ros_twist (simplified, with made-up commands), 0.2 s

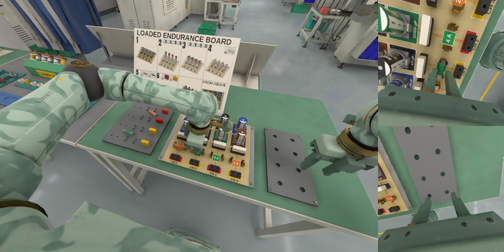R 418 -284 103, 0 0 -100, 0 -100 0, 49. L 419 75 41, 0 1 -100, -100 0 0, 21. Base. Head 17 50. Camera 146 22 495, 62 19 -76, 29 -96 0

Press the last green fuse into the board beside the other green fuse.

right_twist: {linear: {x: 0.000, y: 0.000, z: 0.000}, angular: {x: 0.00, y: 0.00, z: 0.00}}
right_gripper: {position: 0.049}
left_twist: {linear: {x: 0.004, y: 0.121, z: 0.073}, angular: {x: 0.00, y: 0.00, z: -0.09}}
left_gripper: {position: 0.021}
cmd_vel: {linear: {x: 0.000, y: 0.000}, angular: {z: 0.00}}
head: {pan: 0.00, tilt: 0.00}
